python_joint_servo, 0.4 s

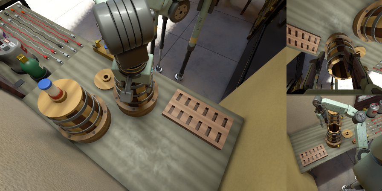R joints 39 118 -81 78 -58 112 33, 721 37 277, -16 -4 -99, 23 -97 0, 55. Torso joints 608. Base. Camera 914 147 652, -41 -19 -89, -41 91 -1
arm.servo_j([0.688, 2.064, -1.414, 1.367, -1.015, 1.950, 0.569])
arm.gripper.move(0.055)
torso.move(0.608)
base.move(0.000, 0.000, 0.000)

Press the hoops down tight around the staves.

arm.servo_j([0.941, 2.091, -1.364, 1.452, -0.931, 1.855, 1.205])
